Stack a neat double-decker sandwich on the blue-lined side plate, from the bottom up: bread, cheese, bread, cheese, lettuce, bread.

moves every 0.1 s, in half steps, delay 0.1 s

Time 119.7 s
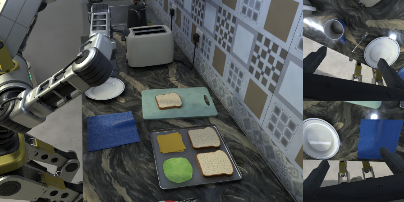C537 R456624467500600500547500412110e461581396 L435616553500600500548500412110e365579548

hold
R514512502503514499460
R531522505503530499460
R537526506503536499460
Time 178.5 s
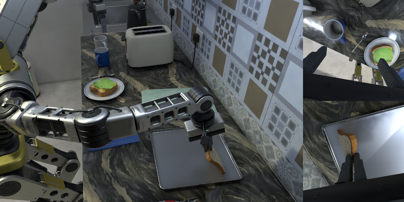C537 R545653388523597504404524487005e464605363 L435616553500600500548500412110e365579548

R445462567501486498500e483474479
R434484578500484500500
R430496580500484500500
R430498582500484500500
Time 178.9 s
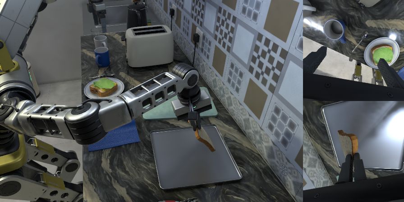C537 R535643402525597506406526478005e461600360 L435616553500600500548500412110e365579548

R430498582502484501500
R430500582501484503500
R430500582501486503500e502482519
R427498583500486500500
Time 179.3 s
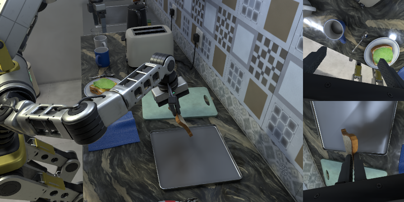C537 R520642420524597509409526467005e460598360 L435616553500600500548500412110e365579548

R428496581500484500500
R430498580502484501500
R430500580501484503500
R430498582499484502500e507476547
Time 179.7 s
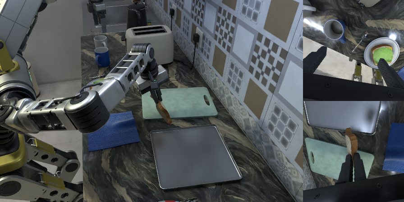C537 R504642438523597512414526457005e462594366 L435616553500600500548500412110e365579548

R430498582500484500500e505474553
R430498582502486501500e506478555
R430498580502486501500e504482559
R430498580500484500500e501482564
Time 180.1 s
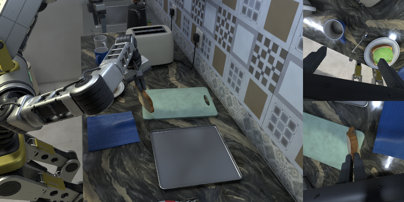C537 R488642456521597514419526447005e463589377 L435616553500600500548500412110e365579548

R430498580500484500500e499482570
R430496582500484500500e496484573
R430498582502484501500e490486575
R429498580502486501500
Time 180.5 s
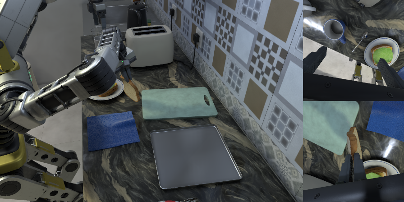C537 R471641476519597517427526437005e462584397 L435616553500600500548500412110e365579548

R430496580500486500500
R430498580500484500500
R431498579500484500500
R436498572502486501500
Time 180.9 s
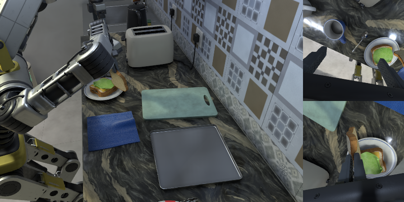C537 R455641494517597518434525429005e458583415 L435616553500600500548500412110e365579548

R442498564503488499500
R454498552501490498500
R467498540500492500500
R484500521
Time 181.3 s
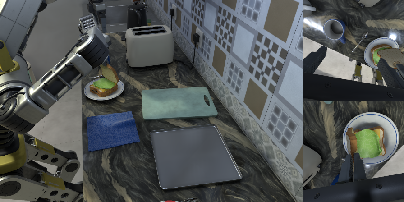C537 R444640507516597520441526423005e452584427 L435616553500600500548500412110e365579548

R495500506
R500500500
hold
hold
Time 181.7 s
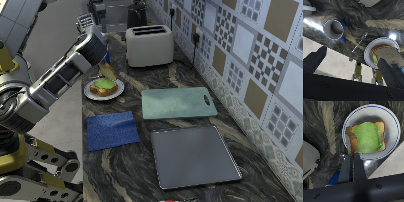C537 R442640509515597520442525423005e452584428 L435616553500600500548500412110e365579548

hold
hold
hold
hold
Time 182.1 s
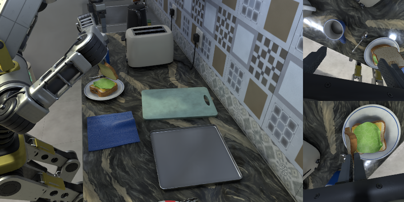C537 R443640509515597520442526423005e452584428 L435616553500600500548500412110e365579548

hold
R493520490505500498500
R487542481510500493500e509494480
R481550474510500492500
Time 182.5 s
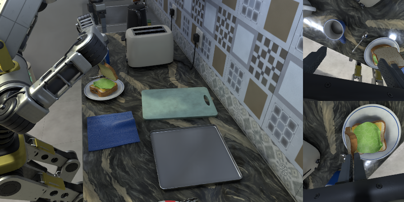C537 R442642508516596522442527423005e453584427 L435616553500600500548500412110e365579548

R476548470510500492500
R476548467510500493500
R476548467507500494500
R476550470
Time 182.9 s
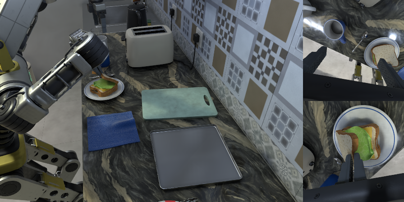C537 R437653502522593529444537426005e454583422 L435616553500600500548500412110e365579548

R479548473
R485542480499500502500
R489530486
R494516493
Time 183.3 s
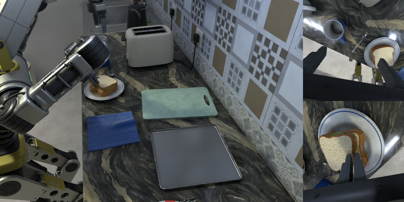C537 R433663496523592531444538427005e455585423 L435616553500600500548500412110e365579548

R499504497500500500512
R499496497
R497490497
hold
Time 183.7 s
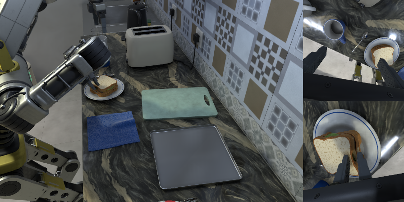C537 R432665495523592531444538427017e455585422 L435616553500600500548500412110e365579548

hold
hold
hold
hold
R492472490491500505500
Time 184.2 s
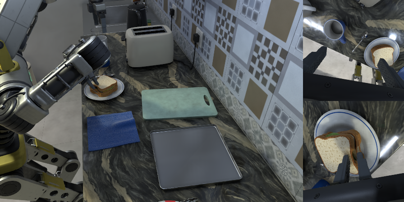C537 R432664495523592531444538427017e455585422 L435616553500600500548500412110e365579548

R481442478484500510540
R471422476483500514540
R463416481480500515540
R455416488477500516540e477472507
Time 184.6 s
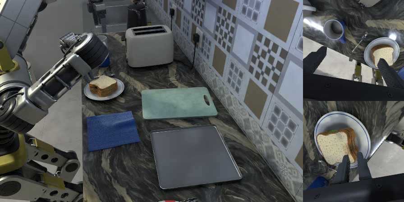C537 R426648490514597518441523423017e454580419 L435616553500600500548500412110e365579548

R451418493479500517540
R453428496481500513540
R461440498483500512540
R470452499487500509540
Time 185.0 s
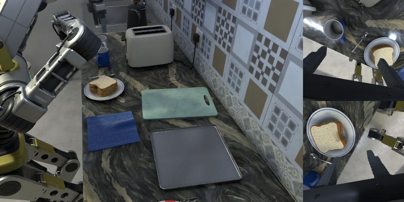C537 R417634489504600505440507421071e449576422 L435616553500600500548500412110e365579548

R477464496490500507527
R487480499
hold
hold
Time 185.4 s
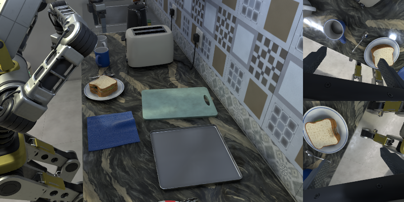C537 R413627489500600500439500420110e446574425 L435616553500600500548500412110e365579548

hold
hold
hold
hold
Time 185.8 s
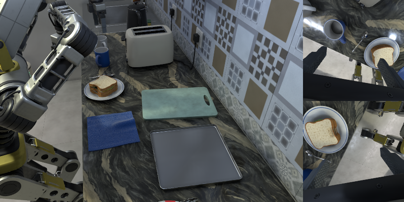C537 R413627489500600500439500420110e446575425 L435616553500600500548500412110e365579548

hold
hold
hold
hold
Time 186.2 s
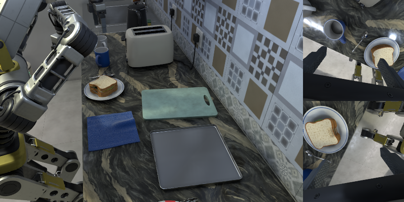C537 R413627489500600500439500420110e446575425 L435616553500600500548500412110e365579548

done
